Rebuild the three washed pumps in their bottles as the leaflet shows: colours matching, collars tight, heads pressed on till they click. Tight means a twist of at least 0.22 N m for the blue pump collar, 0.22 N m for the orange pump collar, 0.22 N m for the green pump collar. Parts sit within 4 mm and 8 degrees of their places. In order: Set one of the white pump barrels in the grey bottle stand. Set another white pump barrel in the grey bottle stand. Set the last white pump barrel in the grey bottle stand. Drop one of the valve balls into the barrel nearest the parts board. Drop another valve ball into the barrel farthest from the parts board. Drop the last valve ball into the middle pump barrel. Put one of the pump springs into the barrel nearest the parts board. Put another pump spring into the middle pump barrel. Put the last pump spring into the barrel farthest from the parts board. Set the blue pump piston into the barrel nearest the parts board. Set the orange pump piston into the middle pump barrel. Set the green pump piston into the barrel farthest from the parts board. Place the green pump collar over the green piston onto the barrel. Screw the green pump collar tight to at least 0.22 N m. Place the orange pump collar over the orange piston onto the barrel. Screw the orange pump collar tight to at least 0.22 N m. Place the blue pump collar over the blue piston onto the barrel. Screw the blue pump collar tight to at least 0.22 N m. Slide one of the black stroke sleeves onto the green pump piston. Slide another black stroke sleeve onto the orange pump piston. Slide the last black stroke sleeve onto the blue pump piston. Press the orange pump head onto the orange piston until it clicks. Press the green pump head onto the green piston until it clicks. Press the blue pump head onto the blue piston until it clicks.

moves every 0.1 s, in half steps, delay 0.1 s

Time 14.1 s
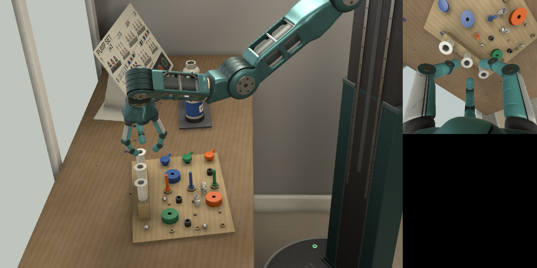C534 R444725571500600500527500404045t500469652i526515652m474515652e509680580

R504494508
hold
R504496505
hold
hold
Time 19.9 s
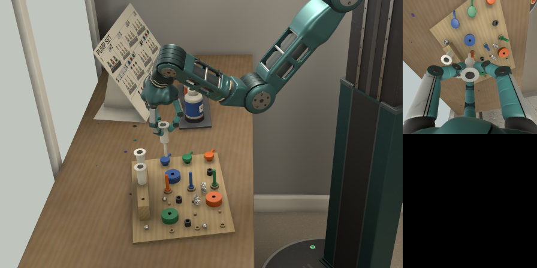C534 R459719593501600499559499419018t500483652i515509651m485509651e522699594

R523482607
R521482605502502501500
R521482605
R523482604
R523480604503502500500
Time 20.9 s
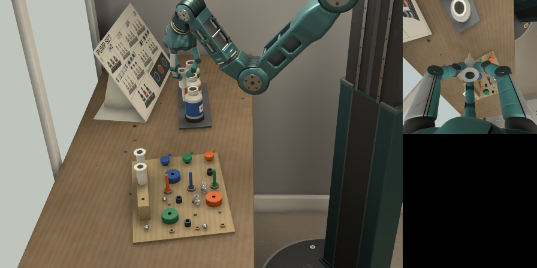C534 R471709649500600499557499417018t500483652i515509651m485509651e524700621

R523484604502502501500
R522490598502502501500
R516504572
R509514542
R505516521
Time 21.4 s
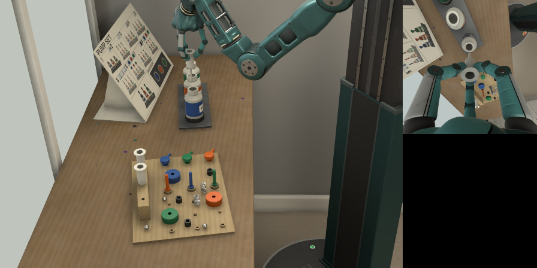C534 R477708674500600499555499416018t500483652i515509651m485509651e526697637

R501508508
R500504503
hold
hold
hold
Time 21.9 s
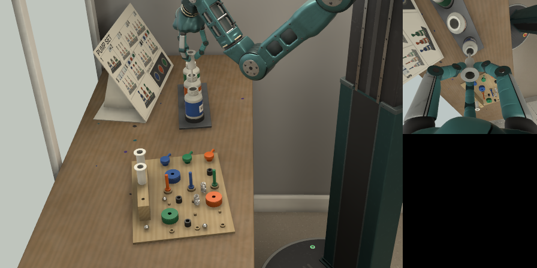C534 R477709675500600500555500416018t500483652i515509651m485509651e527698637

hold
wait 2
R501520498
R502544497
R502558497
R501560498
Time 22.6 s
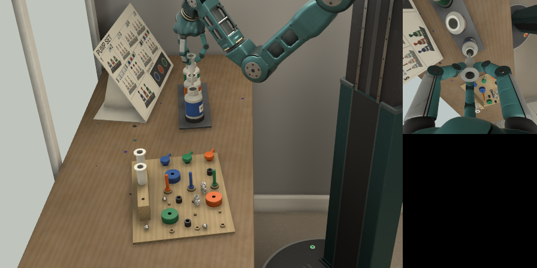C534 R477715675500600500555500416018t500483652i515509651m485509651e530701634

R500556500
R500548500
R500536500
R500528500
R500516500
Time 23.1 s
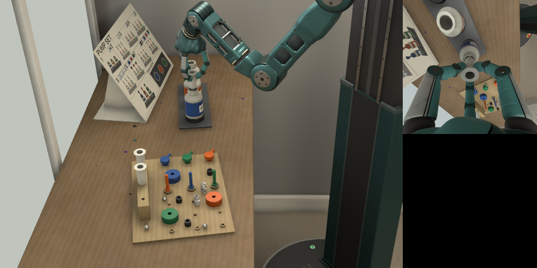C534 R477728675500600500555500416018t500483652i515509651m485509651e535705632

hold
hold
hold
R500514500
R500526500
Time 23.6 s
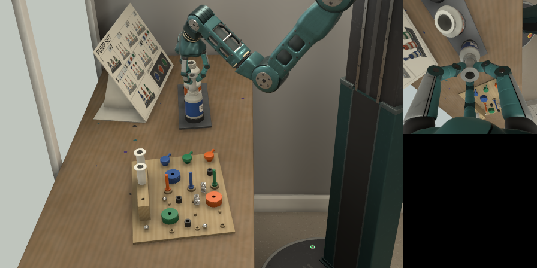C534 R477731675500600500555500416018t500483652i515509651m485509651e536706631

R498526499
R498520499
R500514500
R500510500
R500506500
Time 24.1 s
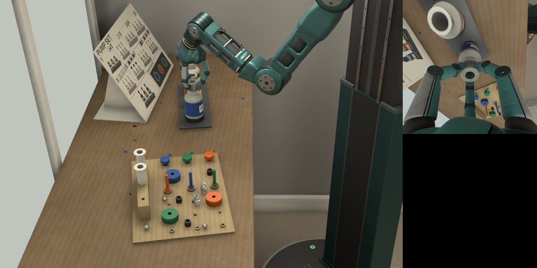C534 R477736675500600500555500416018t500483652i515509651m485509651e538707630

hold
hold
Rt500506497i492496496m508496496
Rt500501500i499500500m501500500
Rt500499500i501500500m499500500
Rt500499500i501501500m499501500
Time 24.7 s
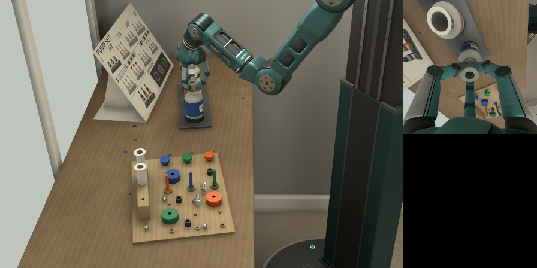C534 R477736675500600500555500416020t500482652i515509652m484509652e538707630

Rt500498500i502501500m498501500
Rt500498500i503501500m498501500
Rt500498499m497502500
Ri503502500
hold
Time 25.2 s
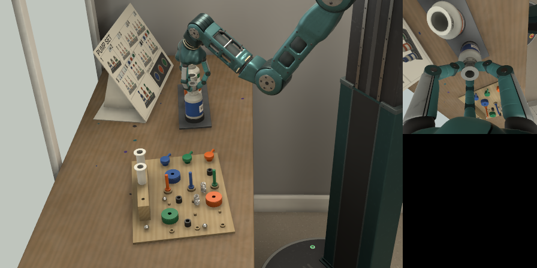C534 R477736675500600500555500416025t500478651i517510651m481511651e538707630

hold
R500502500t500494501i506504501m495503501
R500506500t500492501i506504501m494504501
R500508500
hold
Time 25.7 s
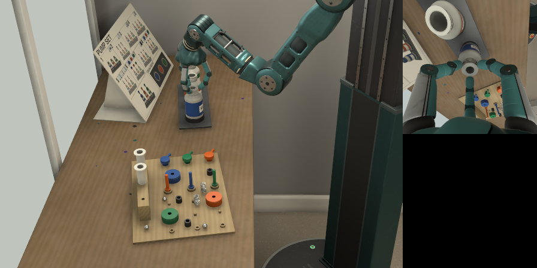C534 R477737675500600500555500416039t500472652i524514652m476514652e538707630

Ri502501500m498501500
Rt500499500
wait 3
R499476494
R496454485500498500500
R483456455500490500500
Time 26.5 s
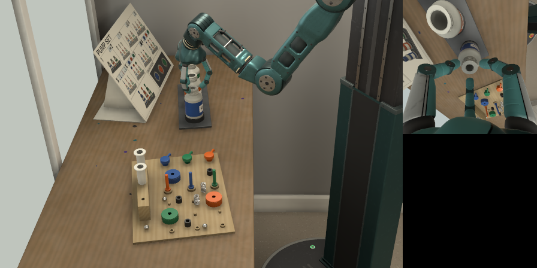C534 R476733674499600500555500417044t500470652i526515652m474515652e537707630

R471470421500482500500
R466484405501478498500
R465494399501476498500
R465498399498476499500
R465498402497476500500
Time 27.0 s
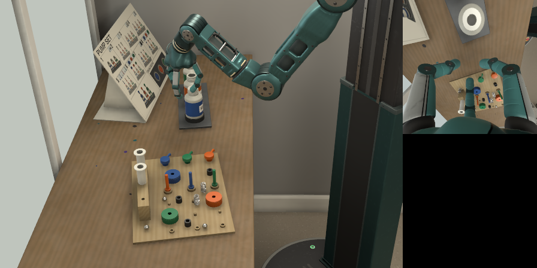C534 R468728651500600501569500428044t500470652i526515652m474515652e534707623

R464498404499476502500
R464498404500478500500
R465498402500478500500
R465498402499476502500
R464498401497476500500
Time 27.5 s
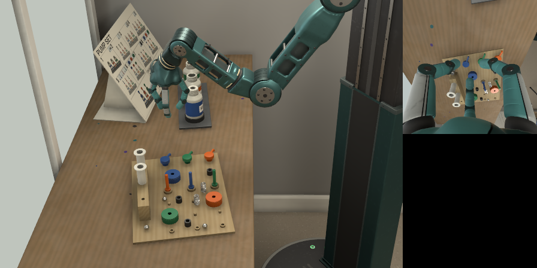C534 R459728625500600501584500445044t500470652i526515652m474515652e530706612

R464498401498476499500
R465500402500478500500
R465500402499478502500
R465498402499476502500
R465500402500476500500
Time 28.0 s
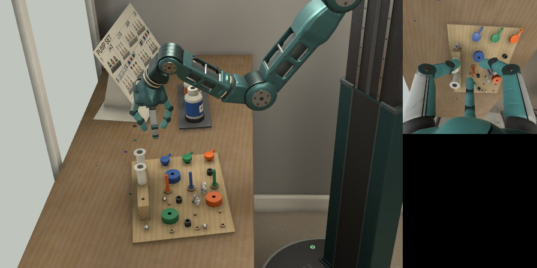C534 R448728595500600500595500467044t500470652i526515652m474515652e523700599

R465504402500478500500
R467510411499478502500
R476518438499484502500
R488522466497492500500
R496518485
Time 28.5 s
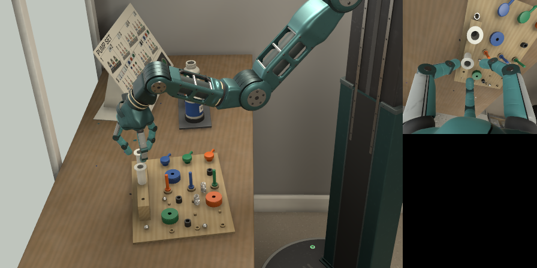C534 R441731574501600500599500483044t500470652i526515652m474515652e518694590

R498510493499498502500
hold
hold
hold
hold
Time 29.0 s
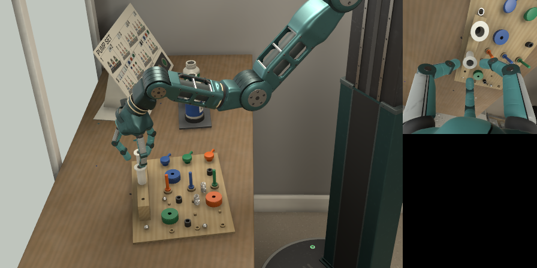C534 R440733573500600500599500484044t500470652i526515652m474515652e518694590

hold
hold
R502516501
R502532501
R502538501
R500536500
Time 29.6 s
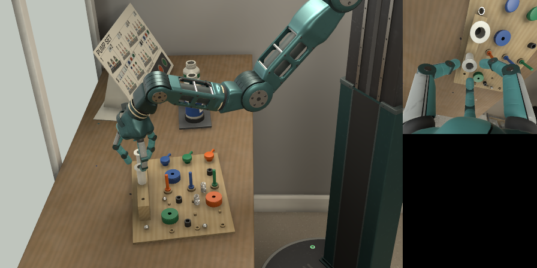C534 R441738574500600500599500484044t500470652i526515652m474515652e519696590

R500530500
R500520500
R500514500
R500512500
hold
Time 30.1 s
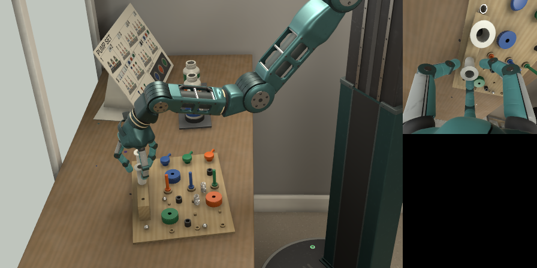C534 R441744574500600500599500484044t500470652i526515652m474515652e520697591

hold
R500500500t500502500i498499500m502499500
Rt500508500i493496500m507496500
Rt500511500i490494500m510494500
Rt500511500i490494500m511494500
Rt500503500i498499500m502499499
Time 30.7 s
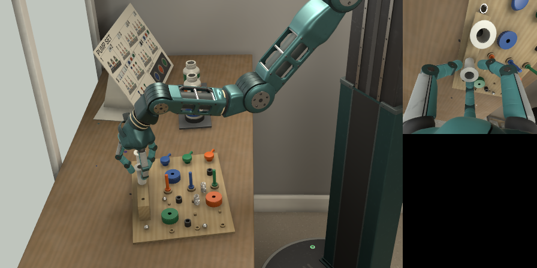C534 R441744574500600500599500484028t500478652i519511652m481511653e520697591

Rt500504498i494497497m506496497
Rt500508497i490494495m510494495
Rt500506498i493496497m508495497
Rt500506498i493496497m508495497
Rt500507497i491495496m510494495
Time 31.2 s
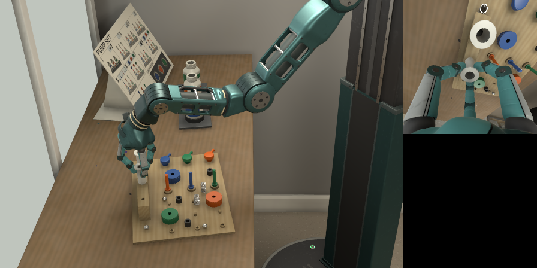C534 R441744574500600500599500484019t500482652i515509651m485509652e520697591

Rt500508496i490494495
Rm511494494
hold
R500496500t500508497i489494495m512493494
R500474500t500509496
R500450500i489493494
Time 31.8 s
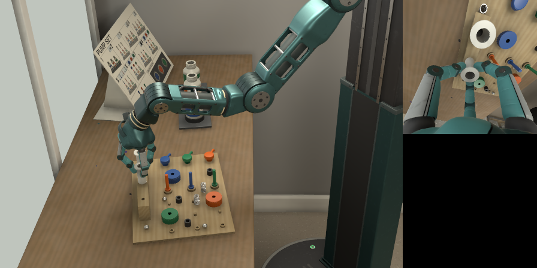C534 R441742574500600500599500484018t500483652i515509651m485509652e520697591

R503430502
R508420513501504498500i488493494m513493493
R523432542500512497500t500510495i487492493m514492492
R540454570500520497500t500511495m515491492
R548472586500522497500
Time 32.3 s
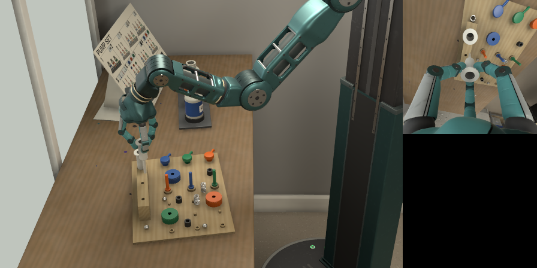C534 R444725580500600500598500478018t500483651i515509651m485508651e518695592

R548480593500524497500i486492492
R545484598500524497500
R537484597500524497500
R532484598501524498500
R528484600501522498500
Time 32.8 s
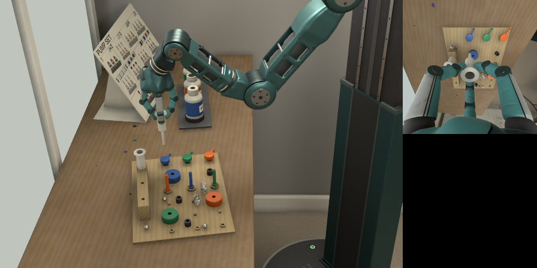C534 R456720606501600498590498457018t500483651i515509651m485508652e524701602

R525484601501522498500
R524484602500522500500
R522484601502522501500
R521484600503522500500
R521484600501522498500
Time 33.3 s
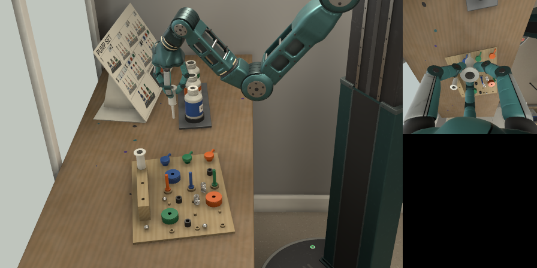C534 R463715637500600499578499437018t500483651i515509651m485508652e525702617

R522484601501522498500
R521484603502522501500
R519486601502520501500
R521486603503520500500
R521486603503522500500
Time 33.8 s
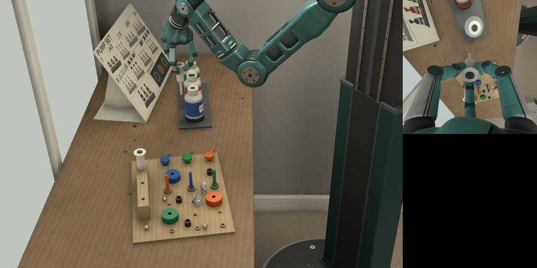C534 R469711665500600499563499423018t500483651i515509651m485508652e524698632

R519486601502522501500
R521490600502522501500
R521494600502522501500
R520500594503520500500
R516510569501514498500
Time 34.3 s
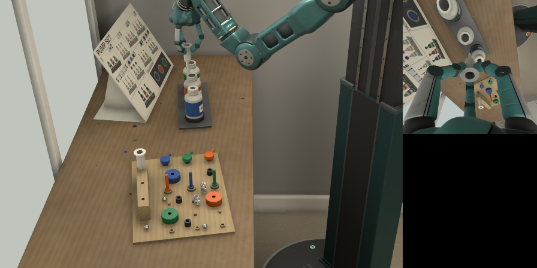C534 R475709693500600500546500411018t500483651i515509651m485508652e525691646

R509518539500508500500
R502516517502504501500
R501508508
hold
hold
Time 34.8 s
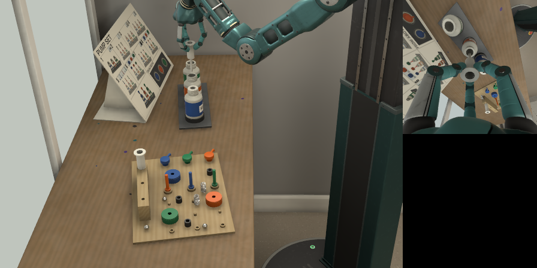C534 R476712699500600500542500409018t500483651i515509651m485508652e526691648

hold
hold
hold
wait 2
R500518497
R500538497
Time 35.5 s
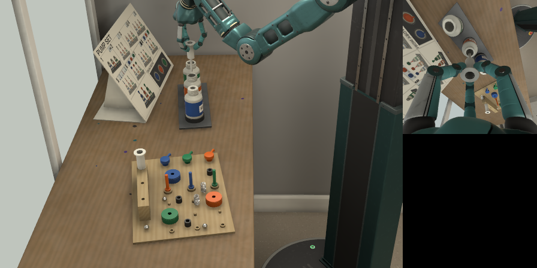C534 R476712699500600500542500409018t500483651i515509651m485508652e526691648

R500550500
R500552500i487491493m515491491
R500548500
R500538500
R500532500
